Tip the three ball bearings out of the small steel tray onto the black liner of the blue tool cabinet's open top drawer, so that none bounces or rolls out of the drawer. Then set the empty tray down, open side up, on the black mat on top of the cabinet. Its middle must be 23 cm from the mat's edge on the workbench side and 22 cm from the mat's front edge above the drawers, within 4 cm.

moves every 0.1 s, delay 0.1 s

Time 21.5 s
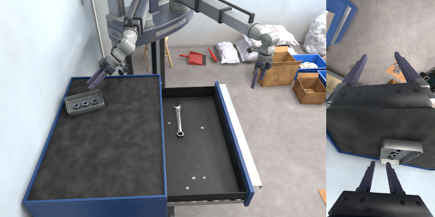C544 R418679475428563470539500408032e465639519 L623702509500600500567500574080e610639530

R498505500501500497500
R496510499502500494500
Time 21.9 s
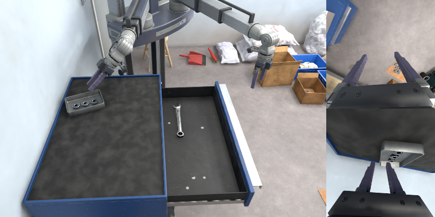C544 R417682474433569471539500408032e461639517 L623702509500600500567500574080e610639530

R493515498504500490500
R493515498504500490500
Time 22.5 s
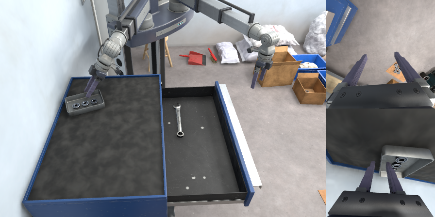C544 R413690473446581477539500408027e452639512 L623702509500600500567500574080e610639531

hold
R500499501500500500500
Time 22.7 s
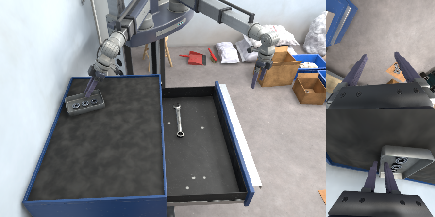C544 R413690473447581477539500408019e451639512 L623702509500600500567500574080e610639531

R500499501500500500482
hold
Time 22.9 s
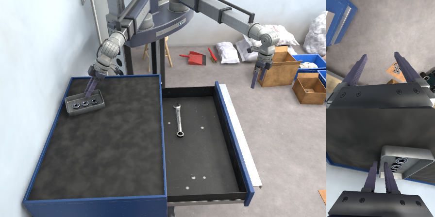C544 R413690473447581477539500408010e451639512 L623702509500600500567500574080e610639531

hold
hold
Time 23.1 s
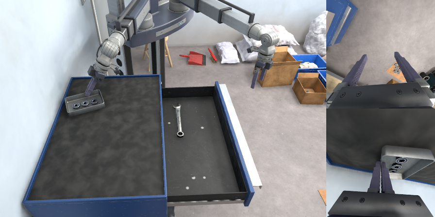C544 R413690473447581477539500408003e451639512 L623702509500600500567500574080e610639530

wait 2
R501497501 L501497501
R501490501e500491500 L501491501e500491500
R501481501e501483501 L501481501e500483500
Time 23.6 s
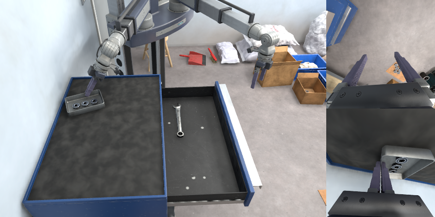C544 R413690473447582478539500408003e451638512 L623701509500600500567500574080e610638531

R500473501e501477501 L500474501e500477500
R500470501e501475502 L500472501e500475500
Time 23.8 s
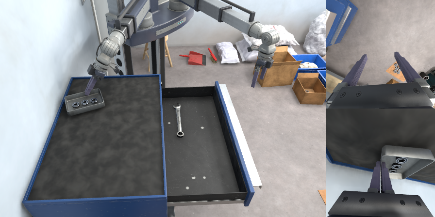C544 R413686473447582478539500408003e451633512 L623698509500600500567500574080e610633531

R500474501e500477502 L500476501e500477500
R501482501e500485501 L501484501e500485500
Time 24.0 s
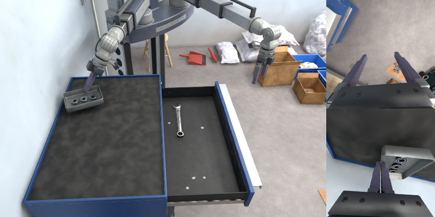C544 R413681473446581478539500408003e451629512 L623692509500600500567500574080e610629531

L501493501
hold
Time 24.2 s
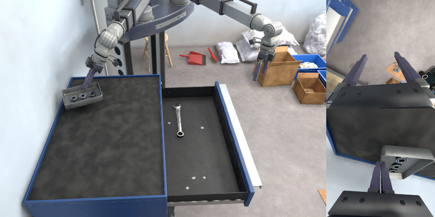C544 R413678473447582478539500408003e451627512 L623690509500600500567500574080e610627531

hold
R508498497499497500500
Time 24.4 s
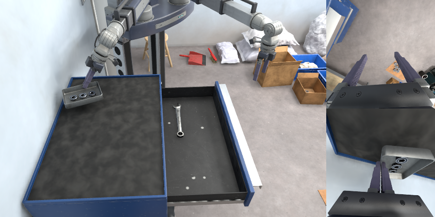C544 R413678473446581478539500408003e451627512 L623690509500600500567500574080e610627531

R518498492499492500500
R537498482499485500500
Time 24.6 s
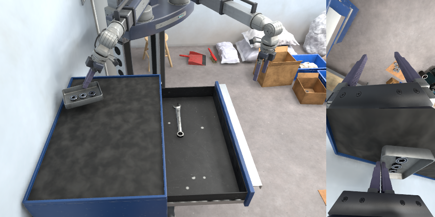C544 R415678472447581476541500409003e453627512 L623690509500600500567500574080e610627531

R552498473499479500500
R561498468499476500500
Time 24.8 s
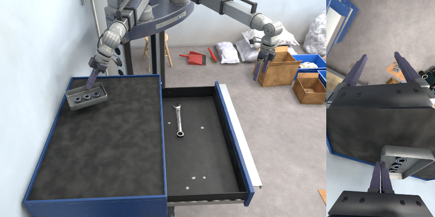C544 R422678468450581471551500414003e459627511 L623690509500600500567500574080e610627531

R562498466499475500500 L500499501
R562498465499475500500
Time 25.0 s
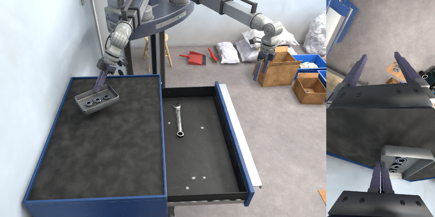C544 R434678462455581463564500423003e465627510 L623690509500600500567500574080e610627531

R561498465499475500500
R562498464499475500500
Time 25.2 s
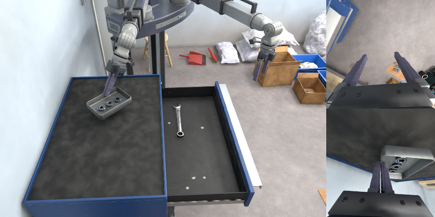C544 R446678455462581456576500435003e471627507 L623690509500600500567500574080e610627531

R561498464499476500500
R560498464500477502500
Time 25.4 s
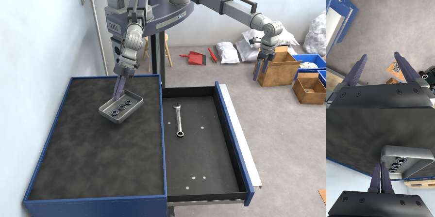C544 R458678448470581450586501449003e477627503 L623690509500600500567500574080e610627531

R558497466501478505500
R554496468503479510500
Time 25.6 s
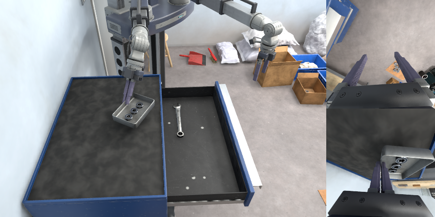C544 R469678441476581447593503463003e483627498 L623690509500600500567500574080e610627531

R550495471503481515500
R545492474503484518500
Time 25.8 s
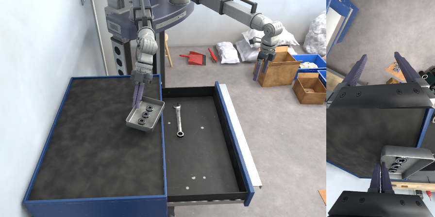C544 R479678435477581445596511476003e492627492 L623690509500600500567500574080e610627531

R542490477503486520500
R538487480502487521500
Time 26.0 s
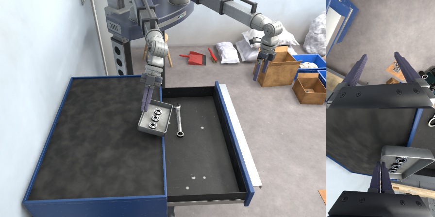C544 R488677429473579445596524486003e502627488 L623690509500600500567500574080e610627531

R536484482501488522500
R532480485500490522500
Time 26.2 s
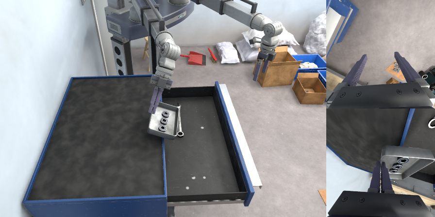C544 R495675425466575444592538495003e511627484 L623690509500600500567500574080e610627531

R530477488499491523500
R527474490498492523500
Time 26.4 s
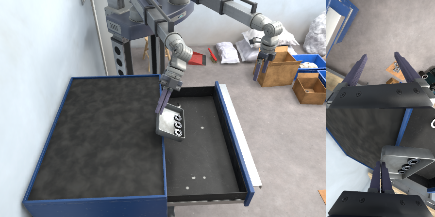C544 R501671422459570441586552501003e521627482 L623690509500600500567500574080e610627531

R526470491498493524500
R523467493497495524500
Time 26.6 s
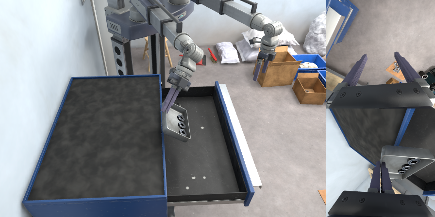C544 R507666420452562438576564505003e529627482 L623690509500600500567500574080e610627531

R522464495497496524500
R519462497497497524500
